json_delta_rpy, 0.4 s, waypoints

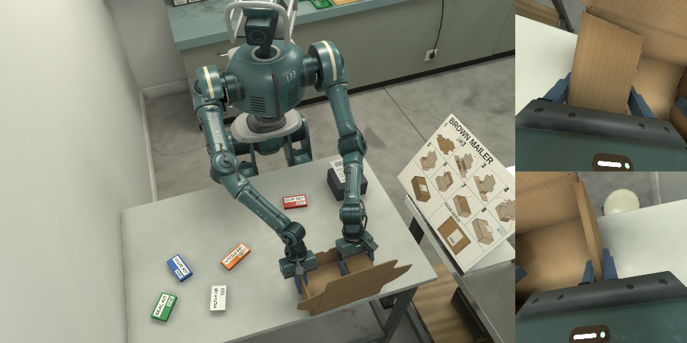R 685 -87 37, 44 0 -90, 5 -100 3, 9. L 677 104 50, 42 0 -91, 7 -100 3, 89. Base. Camera 1217 -277 1284, -64 11 -76, 25 96 -8

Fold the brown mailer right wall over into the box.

{"right": {"position": {"x": -4.1, "y": 0.9, "z": -1.3}, "rotation": {"roll": -0.1, "pitch": -0.1, "yaw": -0.3}, "grip": 0.04}, "left": {"position": {"x": -0.3, "y": -0.4, "z": 0.0}, "rotation": {"roll": -0.1, "pitch": 0.0, "yaw": 0.0}, "grip": 0.80}, "base": {"forward": -0.1, "left": 0.1, "turn_left": 0.0}}
